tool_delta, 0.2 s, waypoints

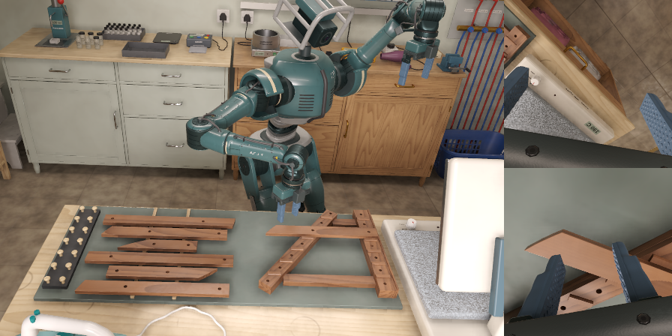R 155 853 1050, -1 100 1, 81 0 59, 47. L 544 501 1331, 0 100 0, 81 0 59, 110. Base. Camera 952, 3 55 84, 100 -5 0

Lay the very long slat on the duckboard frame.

R535459501499500536500 L500500500 B500500500
